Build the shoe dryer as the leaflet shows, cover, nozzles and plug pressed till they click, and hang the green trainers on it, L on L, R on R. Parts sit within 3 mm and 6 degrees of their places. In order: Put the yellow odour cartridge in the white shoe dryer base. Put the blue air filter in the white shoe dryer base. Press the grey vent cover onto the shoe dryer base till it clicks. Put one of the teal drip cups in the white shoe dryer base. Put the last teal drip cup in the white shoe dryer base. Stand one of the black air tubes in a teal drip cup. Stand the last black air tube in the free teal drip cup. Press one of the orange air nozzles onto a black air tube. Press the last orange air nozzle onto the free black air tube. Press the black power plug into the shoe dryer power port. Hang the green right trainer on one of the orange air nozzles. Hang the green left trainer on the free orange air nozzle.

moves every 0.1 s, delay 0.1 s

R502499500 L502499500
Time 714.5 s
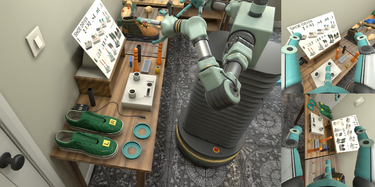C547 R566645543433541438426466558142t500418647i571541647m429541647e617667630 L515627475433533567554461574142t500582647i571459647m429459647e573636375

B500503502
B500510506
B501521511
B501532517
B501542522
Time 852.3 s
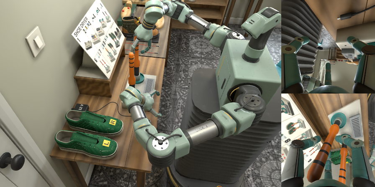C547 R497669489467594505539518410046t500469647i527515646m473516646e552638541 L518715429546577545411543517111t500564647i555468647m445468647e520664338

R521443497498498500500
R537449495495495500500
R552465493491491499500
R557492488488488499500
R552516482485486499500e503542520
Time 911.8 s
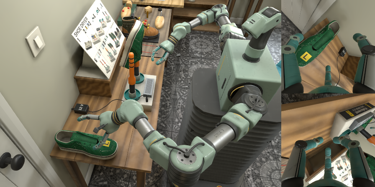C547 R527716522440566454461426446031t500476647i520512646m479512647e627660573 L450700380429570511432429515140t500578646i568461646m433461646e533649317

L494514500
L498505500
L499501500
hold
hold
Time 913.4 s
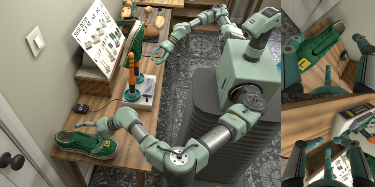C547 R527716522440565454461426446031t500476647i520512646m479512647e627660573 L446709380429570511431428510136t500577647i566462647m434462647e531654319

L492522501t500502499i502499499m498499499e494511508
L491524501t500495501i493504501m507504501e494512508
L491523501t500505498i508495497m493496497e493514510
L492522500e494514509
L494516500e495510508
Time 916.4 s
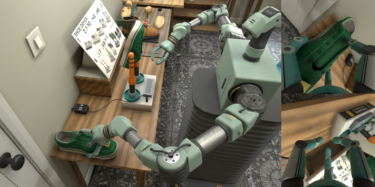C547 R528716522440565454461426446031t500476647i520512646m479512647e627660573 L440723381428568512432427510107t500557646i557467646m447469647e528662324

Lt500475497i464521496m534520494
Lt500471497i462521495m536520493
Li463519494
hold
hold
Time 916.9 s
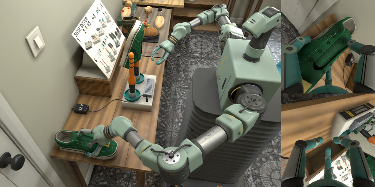C547 R528716522440565454461426446031t500476647i520512646m479512647e626660573 L440723381428568512433427511098t500556647i553472647m450474647e528663323

hold
L501495499
L501485499
L502466501498501499500
L506449505495505500500
L513442513488512502500t500484497i462518493m537514492
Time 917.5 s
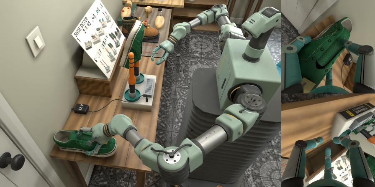C547 R527716522440566454461426446031t500476647i520512646m479512647e627660573 L440720381428568512433427511091t500547646i553473647m450477647e528661323

L519441521482520504500t500493499i459517492m539511491e501457501
L523444527477525506500t500498499i457515491m541509490e500457505
L525446529475527506500i457514491m541508490e501455507
L525447529475528507500i457512491m542507490e502456509
L525448528475528507500t500497500i457511492m542505490
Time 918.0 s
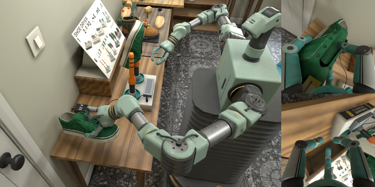C547 R528716522440566454461426446031t500476647i520512646m479512647e627660573 L447698389427567514444430544083t500537645i553476647m451480647e529645323

L525448528475528507500t500498500
L525448529474528507500i458510492m541503491
L525448529474527508500t500499500i459509493m540502492
L525448529474527509500t500500501
L526448529474527510500t500501501i459508493
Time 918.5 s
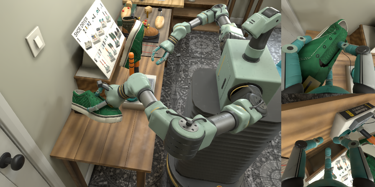C547 R527716522440565454461426446031t500476647i520512646m479512647e627660573 L458675402427565520480451585083t500536645i553475647m451478647e531627327

L526449528474527510500i458508492m541502491e512456519
L525448528474526510500t500502500e514455520
L525448528474526510500m542501491e516456522
L525448528474526510500t500502500i458509492e518458522
L525448528474526511500t500502500i458508492
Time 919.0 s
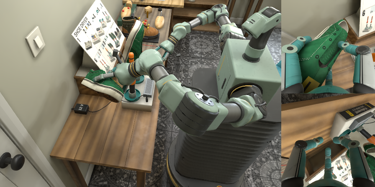C547 R527716522440565454461426446031t500476647i520512646m479512647e627660573 L468655414426562525520486597085t500538645i552474647m450476647e537609334

L525448529474526512500t500502501i457507492m543502491
L526448528473525512500t500502501m543503491
L526449528473525513500i457506492
L525448528473525513500m542504491
L525448528474525513500t500501500i458505492
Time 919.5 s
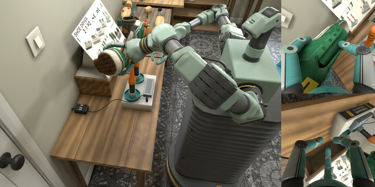C547 R527716522440565454461426446031t500476647i520512646m479512647e627660573 L478635426425560529552526581087t500540646i552473647m450476647e546593342

L525448528474525513500
L525449528473524514500i458506492
L526448528473524514500
L525448528473524515500
L526448528473524515500
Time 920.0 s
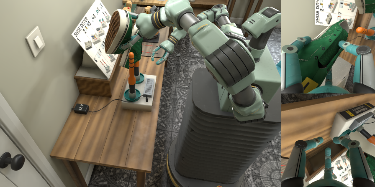C547 R527716522440565454461426446031t500476647i520512646m479512647e627660573 L488614438425557533566561544087t500540646i552473647m449476647e555582351

L525450527473523516500
L524457525473523516500
L519479520474523516500
L513505513475522515500
L507524505481516512500e498501500
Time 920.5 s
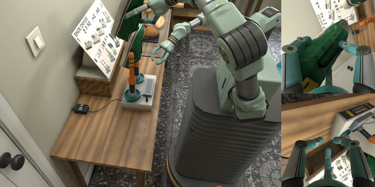C547 R528716522440565454461426446031t500476647i520512646m479512647e626660573 L496598448424554537558581500087t500540646i552473647m450476647e563575359

L503530501488510508500e496502499
L502523499494505504500e496502499
L502514499e496502500
L502506498e497501501
hold
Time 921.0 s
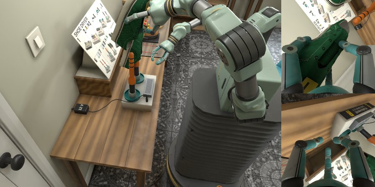C547 R527716522440565454461426446031t500476647i520512646m479512647e626660573 L498608450424552539547585476087t500541646i552473647m450476647e562576359

hold
hold
Lt500501500
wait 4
L500507497500500503500
L499517496500499505500
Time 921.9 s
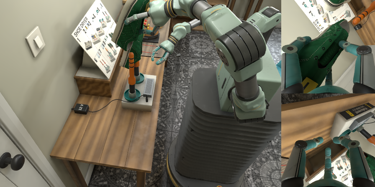C547 R528716522440565454461426446031t500476647i520512646m479512647e626660573 L498609450424553539547585476088t500541646i552473647m450476647e562576359

L499528497500498504500
L500534498500496502500
L502537500500495500500
L502539501499493499500
L501539501499493498500
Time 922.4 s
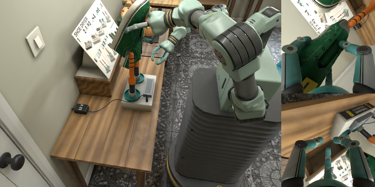C547 R527716522440565454461426446031t500476647i520512646m479512647e626660573 L497620449421550536545587478088t500541646i552473647m450476647e560576361

L500540502499493497500
L498541501498493495500
L496543502498493493500
L496543502498492492500
L496544502498492493500m543503491
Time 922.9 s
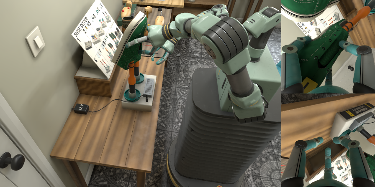C547 R528716522440565454461426446031t500476647i520512646m479512647e626660573 L496637450421555526551583480088t500541646i552473647m450476647e555578370

L498544502499492495500
L499543501499492497500
L501537501500494498500
L501530499500495499500t500489498i465518494m536516493
L501522499
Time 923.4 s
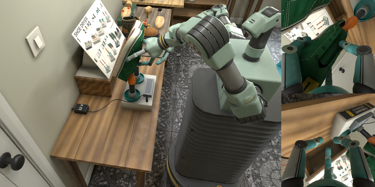C547 R527716522440565454461426446031t500476647i520512646m479512647e626660573 L495656451423562516560579485088t500541646i552473647m450475647e548583381

L501517499500497500500t500491498
L501510499500498500500i463512494m535510493
L502506499i462511494m535509493
L501502499t500491498
Li462511494
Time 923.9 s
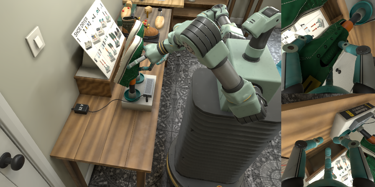C547 R528716522440565454461426446031t500476647i520512646m479512647e626660573 L495663451423562513561578487084t500539645i553478647m450480647e545586386

Lm536509493
Li462511494
Lm536508493
hold
L501499499t500496499i481507499m518506498
Lt500501500i500501500m500501500
Lt500501500i501499500m499499500
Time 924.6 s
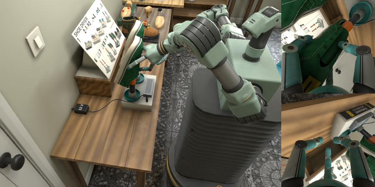C547 R528716522440565454461426446031t500476647i520512646m479512647e626660573 L495664451423563513561578487085t500539645i553477647m450480647e545586386

L501499499t500502500i502498500m498498500
Lt500503500i502497500m498497500
Lt500513501i506493500m495493500
Lt500524501i512487500m488487500
Lt500530501i514486499m483484499
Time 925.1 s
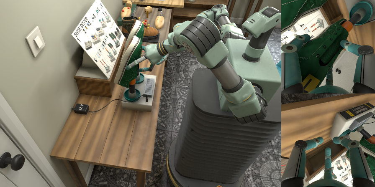C547 R528716522440565454461426446031t500476647i520512646m479512647e626660573 L495664451423562513561578487100t500549646i559472648m445475647e545586386

L501499498t500525500m486487499
Lt500513500i504495499m494493499
Lt500506500i501498500m501499500
Lt500502500i499499500
Li497501500
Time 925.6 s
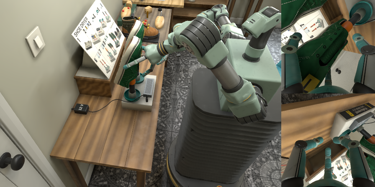C547 R528716522440565454461426446031t500476647i520512646m479512647e626660573 L495664451423562513561578487142t500578647i571460646m430461647e545586386

Lm501500500
Lt500499500i498501500
hold
hold
hold
L502499499
hold
hold
hold
L501500499
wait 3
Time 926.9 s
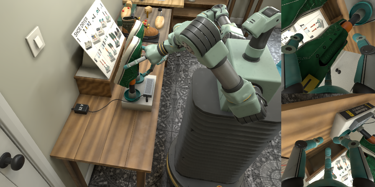C547 R528716522440565454461426446031t500476647i520512646m479512647e626660573 L495664451423562514561578487140t500578647i568461647m433462647e545586386

L503498498
L505498498
L509495497
L515493496e510492502
L527487495e518487500
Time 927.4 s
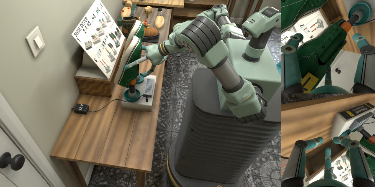C547 R528716522440565454461426446031t500476647i520512646m479512647e626660573 L496664451423562514561578487140t500578647i568461647m433462647e545586386

L540482493
L551482492
L556489491
L553501491
L543512492
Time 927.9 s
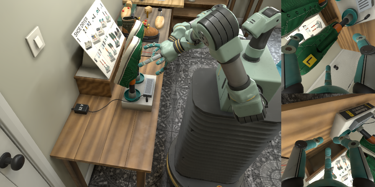C547 R528716522440565454461426446031t500476647i520512646m479512647e626660573 L514659448423562514560579487140t500578647i568461647m433461647e555579385

L529515494
L515511497
L507505498
hold
hold
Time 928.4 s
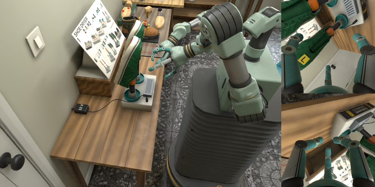C547 R527716522440565454461426446031t500476647i520512646m479512647e626660573 L523663447423562513561579487140t500578647i568461647m433461647e559577389

hold
hold
hold
L500500499
hold
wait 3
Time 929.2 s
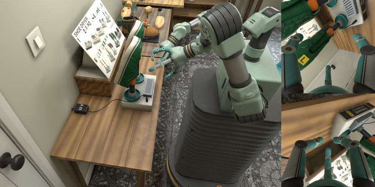C547 R528716522440565454461426446031t500476647i520512646m479512647e626660573 L523663447423562513561578487140t500578647i568461647m433461647e559578389

hold
hold
hold
hold
hold
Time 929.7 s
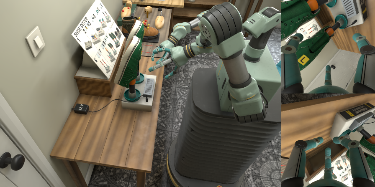C547 R528716522440565454461426446031t500476647i520512646m479512647e626660573 L523663447423562513561578487140t500578647i568461647m433461647e559578389

hold
hold
hold
hold
hold
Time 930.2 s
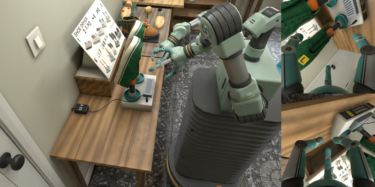C547 R528716522440565454461426446031t500476647i520512646m479512647e626660573 L523663447423562513561578487140t500578647i568461647m433461647e559578389

done
